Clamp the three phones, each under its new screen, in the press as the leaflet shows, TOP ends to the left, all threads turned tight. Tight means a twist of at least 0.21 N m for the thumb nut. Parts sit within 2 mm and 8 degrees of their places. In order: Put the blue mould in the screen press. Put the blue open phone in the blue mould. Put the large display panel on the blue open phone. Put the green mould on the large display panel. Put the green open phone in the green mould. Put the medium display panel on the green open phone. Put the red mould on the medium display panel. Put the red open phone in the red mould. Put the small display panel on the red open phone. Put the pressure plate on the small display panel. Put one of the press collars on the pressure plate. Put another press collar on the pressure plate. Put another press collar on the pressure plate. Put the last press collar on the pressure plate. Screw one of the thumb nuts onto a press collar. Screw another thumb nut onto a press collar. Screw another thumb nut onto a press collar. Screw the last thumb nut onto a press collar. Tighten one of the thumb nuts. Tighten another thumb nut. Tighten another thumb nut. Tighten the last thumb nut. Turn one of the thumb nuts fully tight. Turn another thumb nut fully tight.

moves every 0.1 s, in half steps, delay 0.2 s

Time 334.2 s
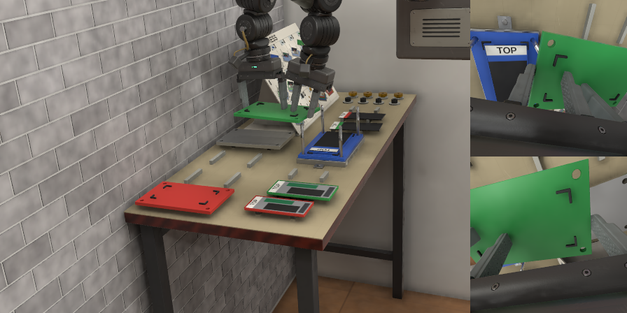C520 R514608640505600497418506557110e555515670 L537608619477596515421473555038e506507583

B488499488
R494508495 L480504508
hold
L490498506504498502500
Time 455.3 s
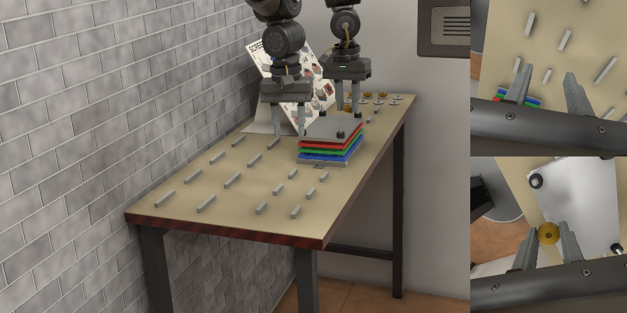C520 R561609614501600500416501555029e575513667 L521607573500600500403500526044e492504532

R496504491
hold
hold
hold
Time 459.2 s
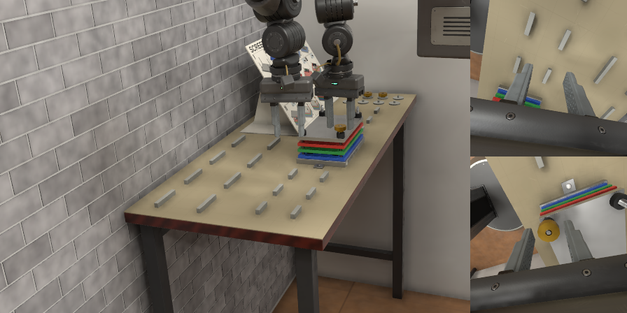C520 R555614603500600500416500555042e570519656 L521607573500600500403500526044e492504532

R545486612
R550498624500500500500
R552504625
R553504623
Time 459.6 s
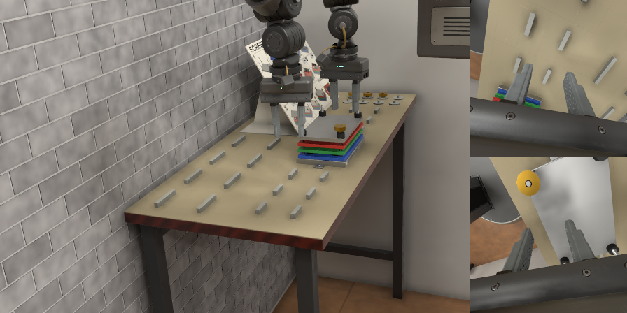C520 R562608621500600500416500555045e576513670 L521607573500600500403500526044e492504532

R553502623e588488598
R553502623
R552502625
R552504625
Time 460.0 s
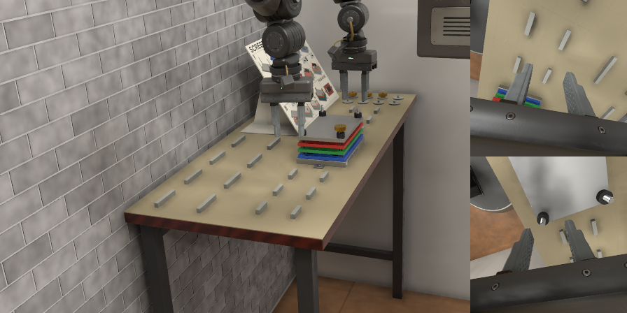C520 R572609647500600500416500555045e593512693 L521607573500600500403500526044e492504532

R553504623
R552502625
R551502622e610492544
R550502624e608490536
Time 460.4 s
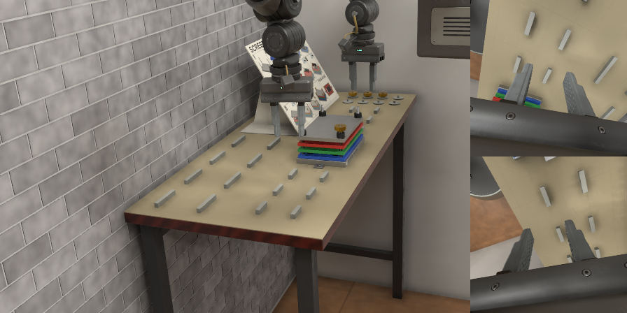C520 R583610673500600499416500555045e617511710 L521607573500600500403500526044e492504532

R551504622e602496529
R550508619e589500520
R549518614
R546526610
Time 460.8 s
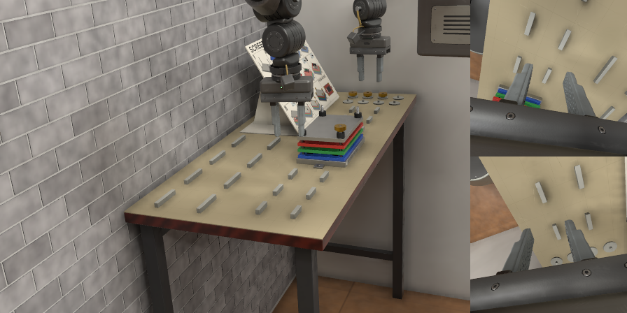C520 R594610698500600499416500555045e640510719 L521607573500600500403500526044e492503532

R543532604e557530507
R541540598e543536504
R539546593
R537550589
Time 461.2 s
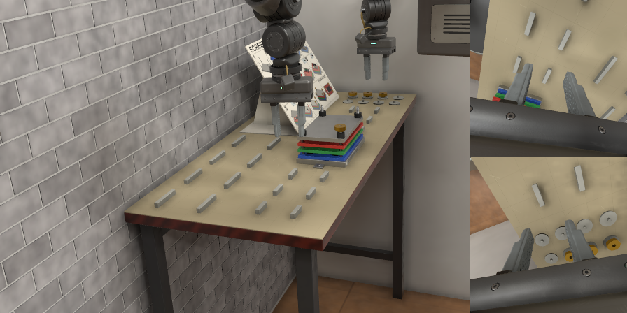C520 R603616721500600499416500555045e654513721 L521607573500600500403500526044e491504532

R536550587
R533550583
R530544572
R523534555
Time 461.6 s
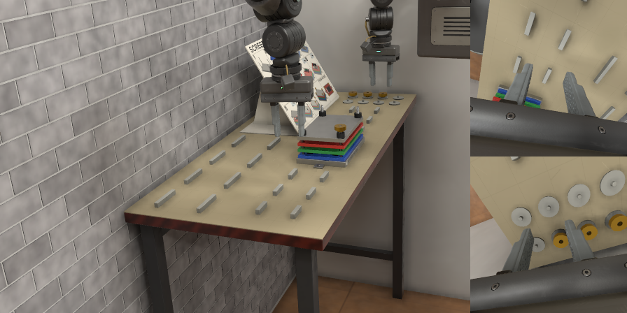C520 R611627739500600499416500555045e657520721 L521607573500600500403500526044e492504532

R513518532
hold
hold
hold
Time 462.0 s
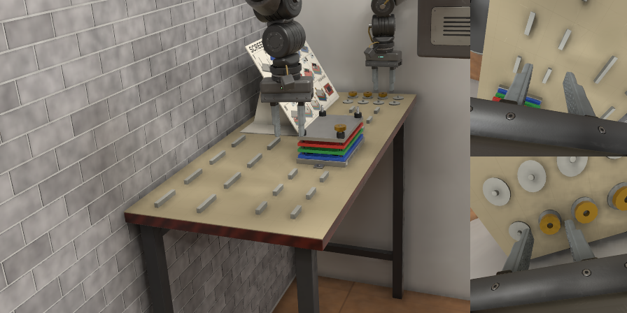C520 R615633750500600499416500555045e655525721 L521607574500600500403500526044e492504532

hold
R496506498502502501500
R495512497
R496516498
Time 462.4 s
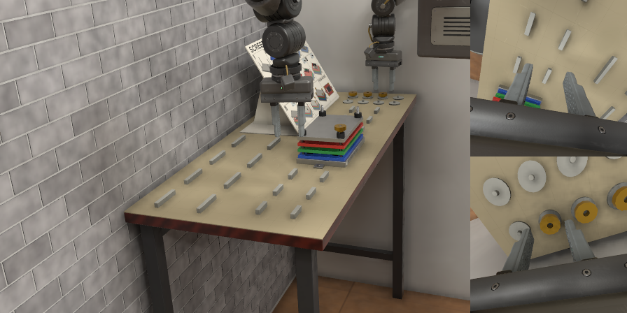C520 R615633749500600500416500555045e655525721 L521607573500600500403500526044e492504532

R497518501
R500518500
R501518498
R500510500
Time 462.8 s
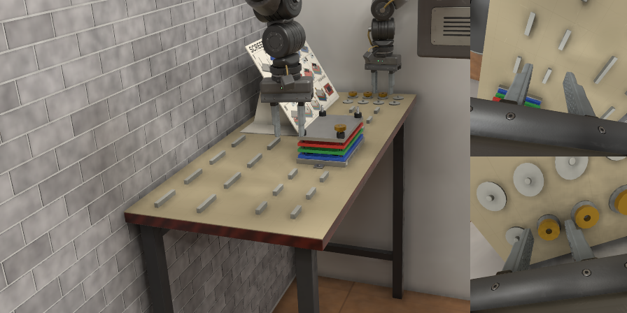C520 R614636749500600500417499555045e654527720 L521607573500600500403500526044e492504532

hold
hold
R501500498500500500481
hold
R500500500
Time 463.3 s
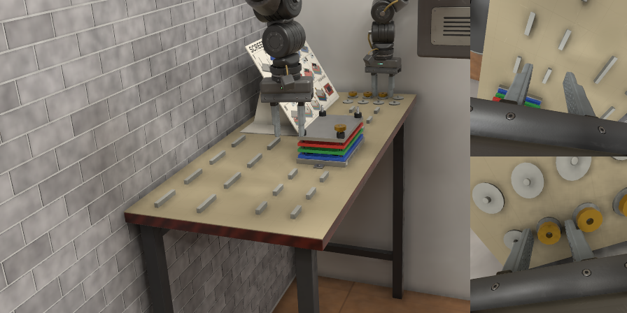C520 R615638749499600500417499555045e653529720 L521607573500600500403500526044e492504532

hold
R500500500500500500494
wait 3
R499476497
R494450490
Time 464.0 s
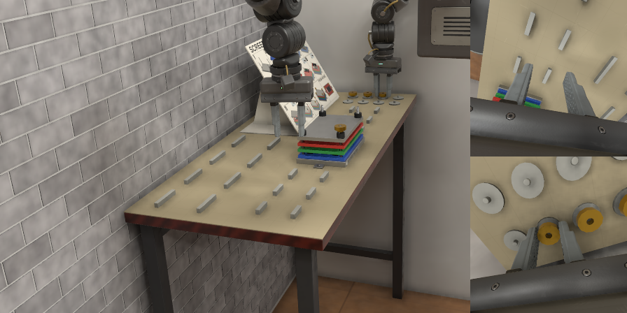C520 R615638749499600500417499555029e653529720 L521607573500600500403500526044e492504532

R477426463
R460416434
R447410416
R443412407
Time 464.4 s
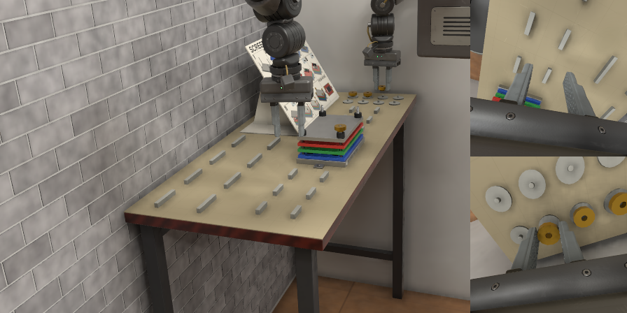C520 R613630746499600501417499555029e656523721 L521607574500600500403500526044e492504532

R439424400e468454497
R436438394
R431456387
R428474383
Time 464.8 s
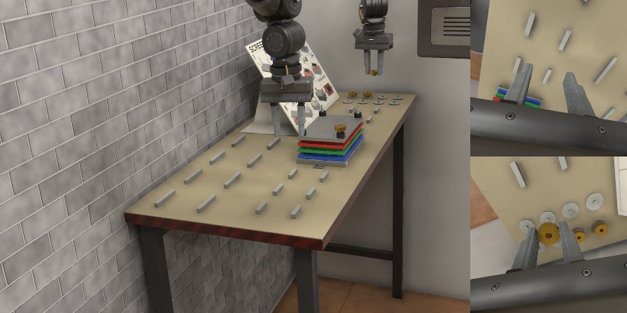C520 R601612727499600501417499555029e655513721 L521607573500600500403500526044e492504532

R427490380
R426500378498500499500
R427502380e388502464
R426502378e384504455
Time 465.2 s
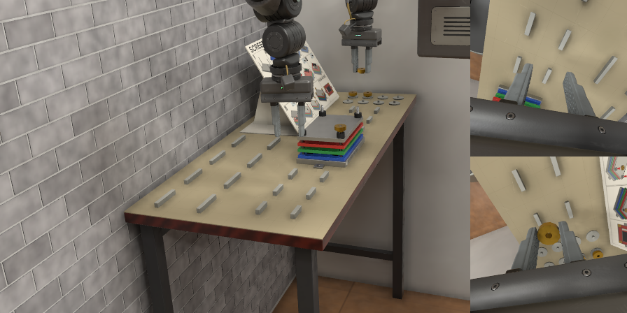C520 R587606703499600501417499555029e639510719 L521607573500600500403500526044e492504532

R426502379e384504446
R427502380
R429504381
R429502381
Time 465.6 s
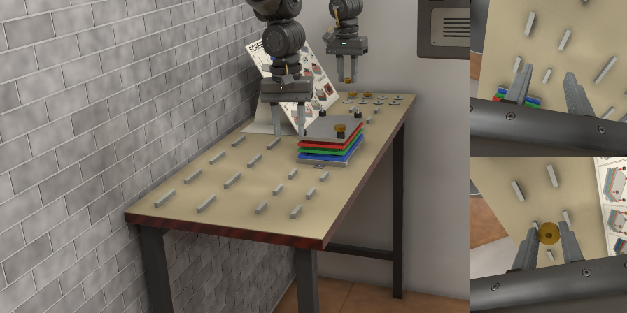C520 R571606678500600501417500555029e616511710 L521607573500600500403500526044e492504532

R427502380
R426502379e404504402
R427502380e410488392
R429502381e419490387
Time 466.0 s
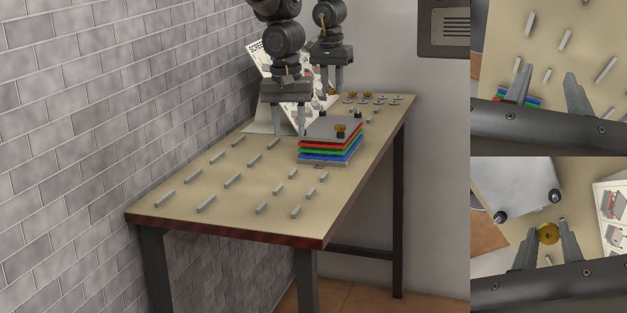C520 R556607653500600500417500555029e594513694 L521607573500600500403500526044e492504532

R434504393e434502393
R443512407e449514408
R457514428
R469514447
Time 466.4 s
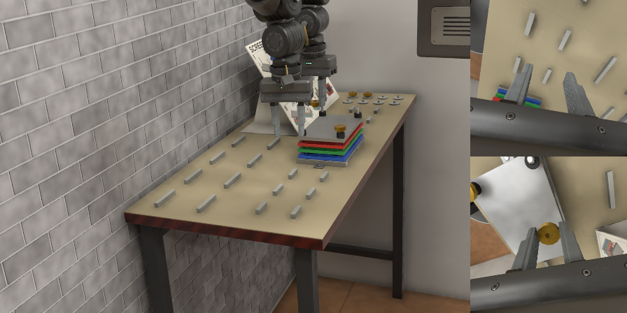C520 R541608629500600501417500555029e577513671 L521607573500600500403500526044e492504532

R483510473
hold
hold
hold
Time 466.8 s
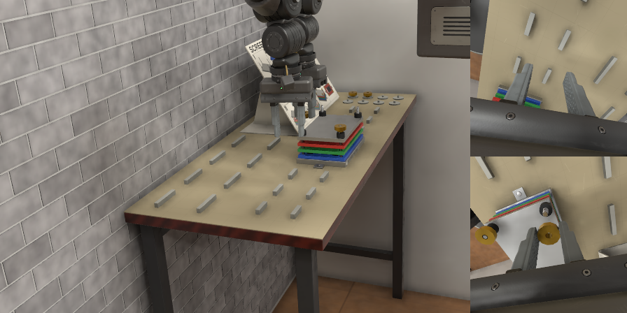C520 R534611618500600500417500555029e571515658 L521607573500600500403500526044e492504532

hold
R497500494
R491502486
R489504483
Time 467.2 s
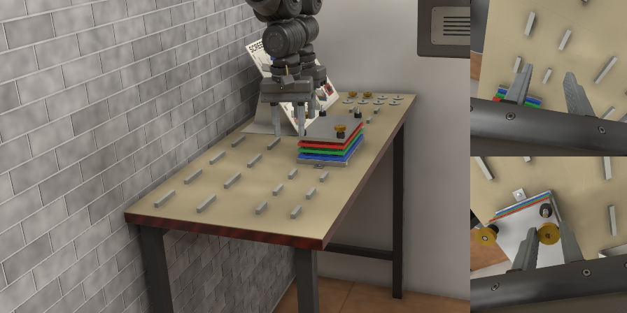C520 R534611618500600500417500555029e571516659 L521607573500600500403500526044e492504532

R490504484
R494506490
R497510496
R500512500
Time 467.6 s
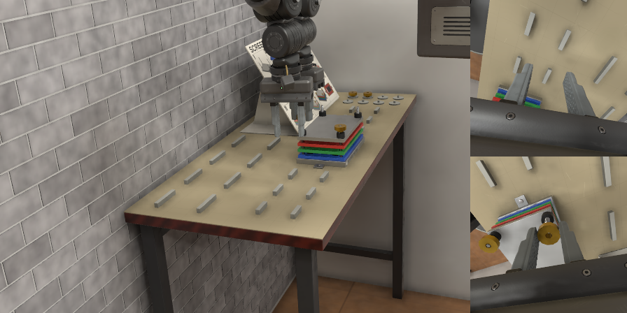C520 R532611615500600500417500555029e570516655 L521607573500600500403500526044e492504532

R502512501
hold
hold
hold
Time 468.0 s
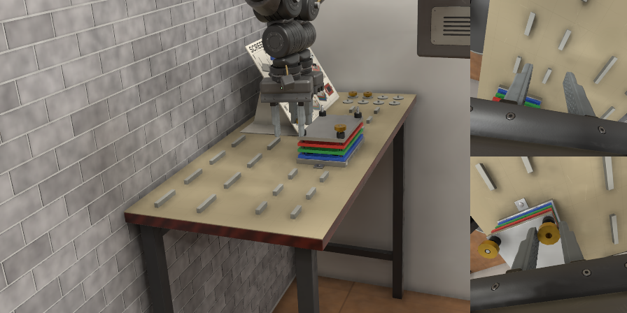C520 R532614614500600500417500555029e569518654 L521607573500600500403500526044e492504532

hold
R500506500
R500514500
R502514501
R502510501
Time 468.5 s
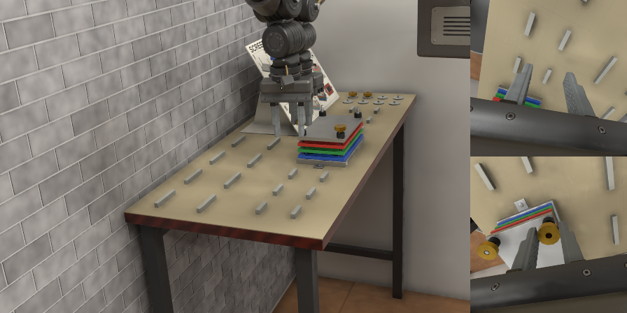C520 R532614614500600500417500555029e569519654 L521607573500600500403500526044e492504532

hold
hold
R499502502500500500513
hold
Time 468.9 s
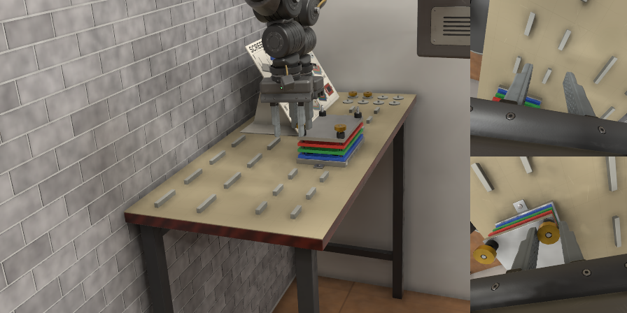C520 R532616614500600500417500555029e569520654 L521607573500600500403500526044e492504532

hold
hold
R500500500
hold
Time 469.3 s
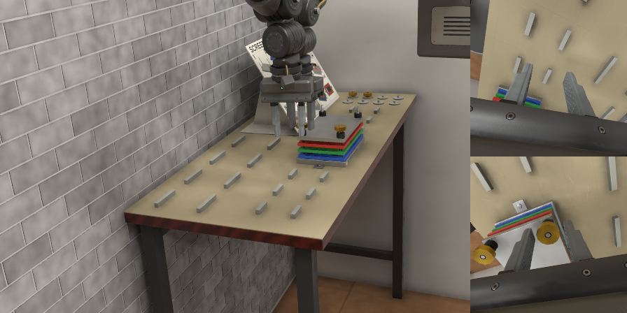C520 R532617614500600500417500555042e569520654 L521607573500600500403500526044e492504532

hold
hold
hold
R500476500500500500503
R503454506
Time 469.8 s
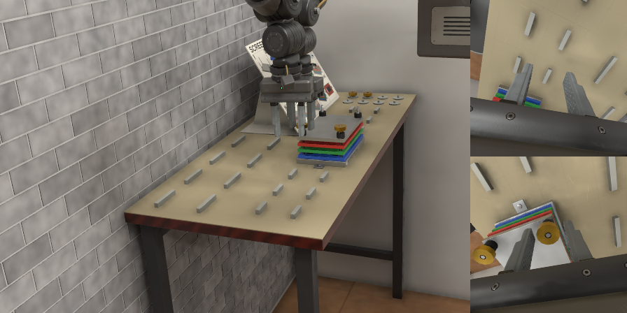C520 R532617614500600500417500555042e569520654 L521607573500600500403500526044e492504532

R522452539
R540470578
R554488608
R559498619
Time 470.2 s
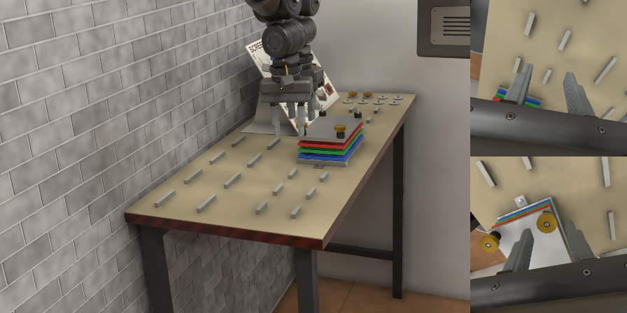C520 R533610617500600500417499555045e571515658 L521607573500600500403500526044e492504532

R562504618
R561502620
R562502618
R561502620
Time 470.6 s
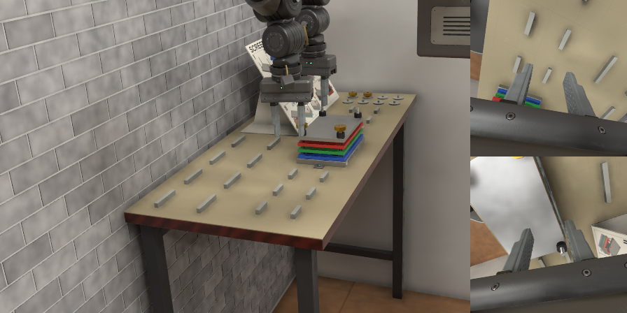C520 R545609640499600500417499555045e582513680 L521607574500600500403500526044e492504532

R561504620e585486579
R561504620
R562502618
R560502618
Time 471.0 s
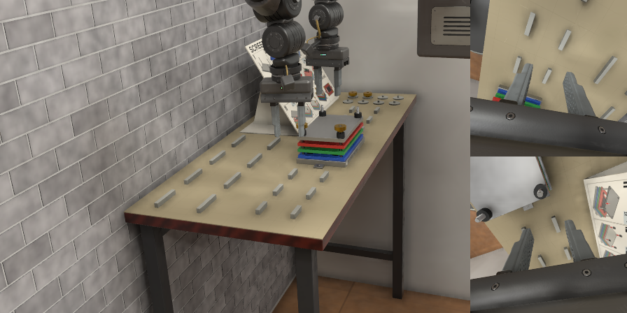C520 R558609665499600500417499555045e599511699 L521607573500600500403500526044e492504532

R561502620
R561504620
R562506618
R559508615
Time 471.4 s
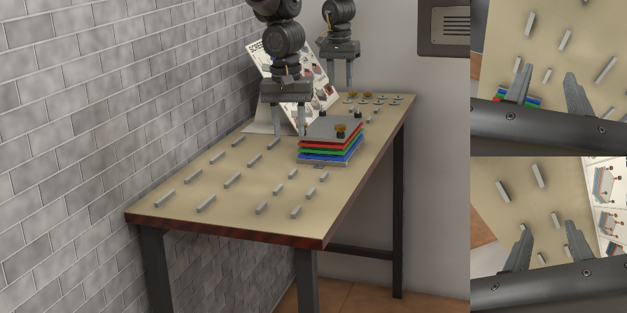C520 R570610690500600500417500555045e619510711 L521607573500600500403500526044e492504532

R557516611e562502519
R554524608
R551532601
R547540595
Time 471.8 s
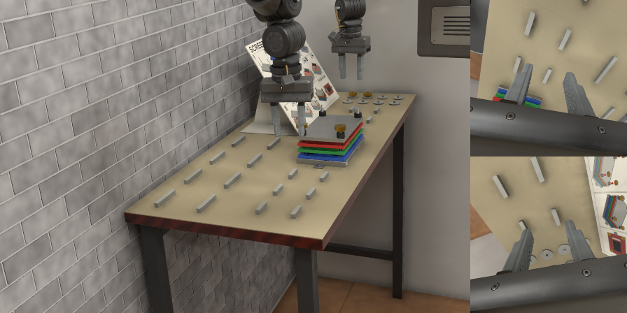C520 R583612714500600500417500555045e635510717 L521607573500600500403500526044e492504532

R546546590
R545550587
R542552583
R540550580
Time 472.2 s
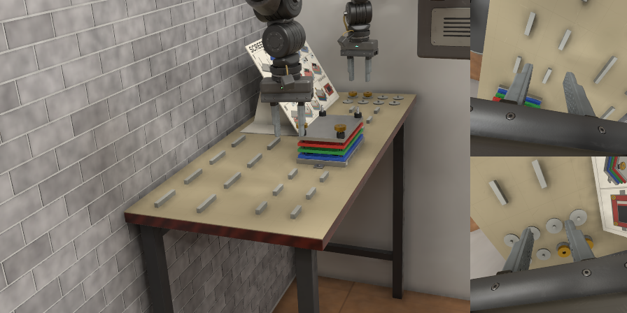C520 R593620734500600500417500555045e641515719 L521607573500600500403500526044e492504532

R536544569
R525532552
R515518531
hold
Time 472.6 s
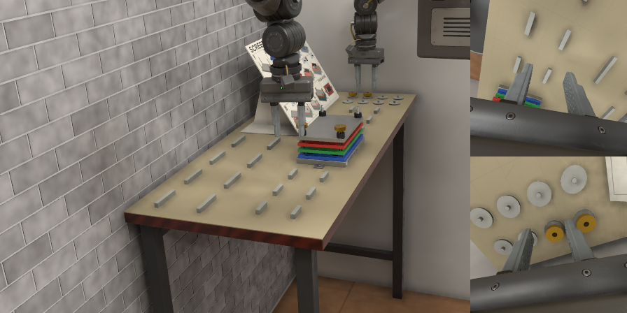C520 R601630751500600500417500555045e641523719 L521607573500600500403500526044e492504532

hold
hold
hold
R498506499500498500500
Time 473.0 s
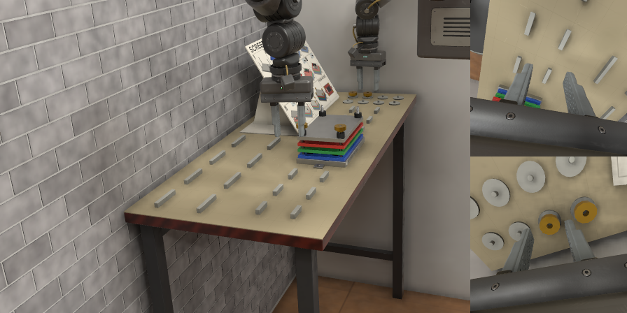C520 R603633755500600500417500555045e640526719 L521607573500600500403500526044e492504532

R496512500
R496518498
R498518499
R500520500
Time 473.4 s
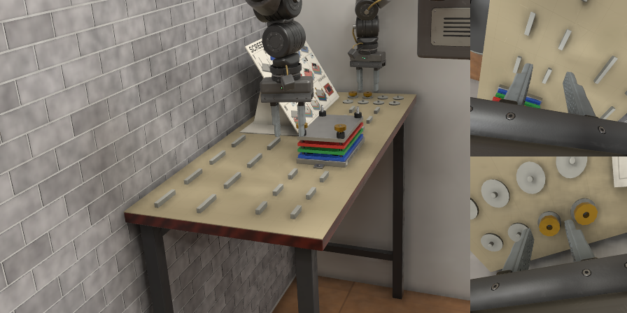C520 R603634755500600500416500555045e639527718 L521607573500600500403500526044e492504532

R500518500
hold
hold
hold
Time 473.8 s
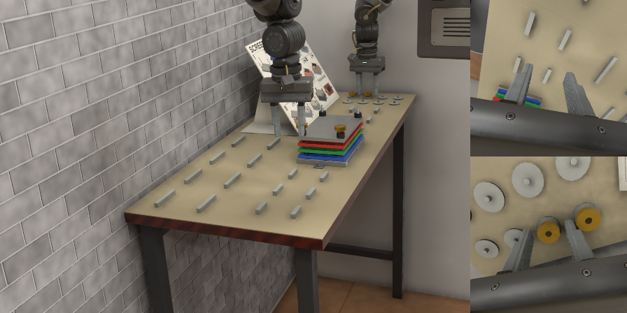C520 R603638755500600500416500555045e637530718 L521607573500600500403500526044e492504532

R500500500500500500481
hold
hold
hold
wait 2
